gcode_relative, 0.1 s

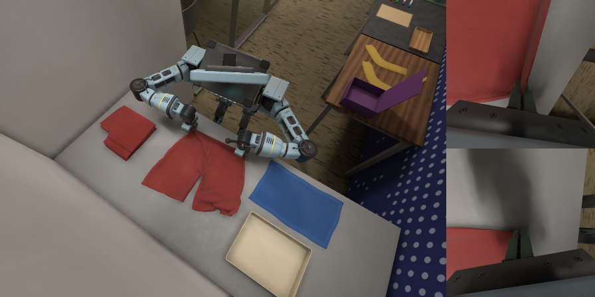R 364 -130 808, -8 -6 -99, -100 0 8, 3. L 373 214 813, -5 0 -100, -100 1 5, 3. Base. Camera 870 302 1907, -40 -16 -90, -45 89 4

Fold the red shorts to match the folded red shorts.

T1 G91 G1 X0.0 Y0.0 Z0.0 A0.2 B0.1 C0.2 S3.2
T2 G91 G1 X-0.4 Y0.1 Z0.2 A0.0 B0.0 C0.0 S1.2
